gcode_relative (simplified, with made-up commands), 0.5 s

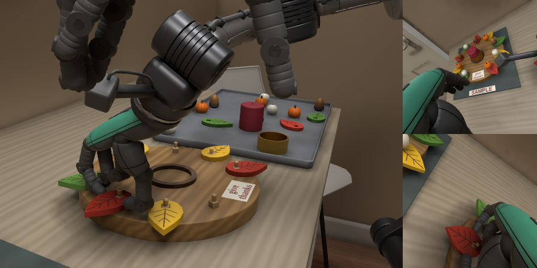R 537 64 22, -4 1 -100, 84 -54 -5, 23, tips 18 21 107, 17 72 108, 7 45 63, -10 43 55, -22 41 51. L 440 269 232, 0 0 -100, -100 0 0, 96, tips 15 12 123, 21 -106 124, 4 -106 125, -13 -107 122, -28 -104 102. Base. Camera 416 530 282, 4 -95 -32, -100 -7 6

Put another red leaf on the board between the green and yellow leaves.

T1 G91 G1 X1.5 Y-14.4 Z24.0 A0.0 B0.0 C1.9 S31.1
T1 M100 (thumb) -1.6 -6.4 1.2
T1 M100 (index) -1.2 8.0 0.5
T1 M100 (middle) 0.0 -1.0 3.6
T1 M100 (ring) 0.1 -1.2 1.8
T1 M100 (little) -0.1 -1.5 1.6
